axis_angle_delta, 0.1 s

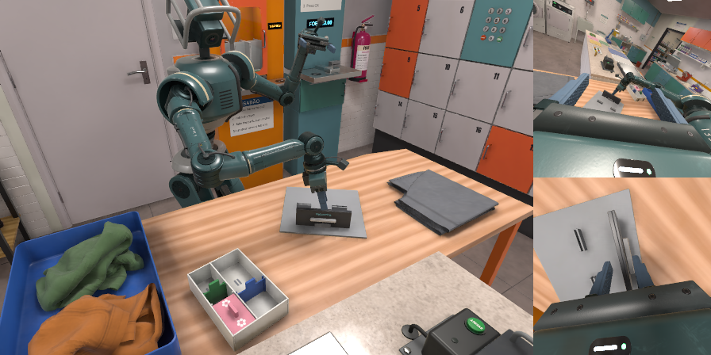R 537 -263 947, 24 4 -97, 17 -99 0, 36. L 412 238 1337, 41 -91 -7, -89 -41 21, 110. Base. Camera 634 -1120 1536, -28 82 -50, 95 31 -2

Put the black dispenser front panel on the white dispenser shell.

right position: 0.1 0.1 -0.3; rotation: 0.24 -0.85 -0.47 0.1
left position: 0.0 0.0 0.0
base: 0.0 0.0 0.0
